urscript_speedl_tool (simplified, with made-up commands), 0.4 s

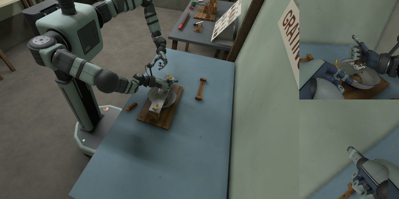R 147 615 690, 82 10 57, 56 14 -82, 0, tips 55 80 67, 19 33 50, 4 31 46, -10 30 45. L 50 625 822, -60 37 -71, -76 0 65, 25, tips 12 -13 104, 13 -65 105, 6 -36 62, -8 -34 55. Base. Camera 751, 1 75 66, 100 -1 0

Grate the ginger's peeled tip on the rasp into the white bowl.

right: speedl(in_tool([0.004, 0.094, -0.133, 0.00, 0.00, 0.00]), a=5)
right: rq_move(255)
right: set_thumb([0.000, 0.000, 0.000])
right: set_index([0.000, 0.000, 0.000])
right: set_middle([0.000, 0.000, 0.000])
right: set_ring([0.000, 0.000, 0.000])
left: speedl(in_tool([0.001, 0.000, 0.002, 0.00, 0.00, 0.00]), a=5)
left: rq_move(177)
left: set_thumb([0.000, 0.000, 0.000])
left: set_index([0.000, 0.000, 0.000])
left: set_middle([0.000, 0.000, 0.000])
left: set_ring([0.000, 0.000, 0.000])
set_base([0.000, 0.000, 0.000])
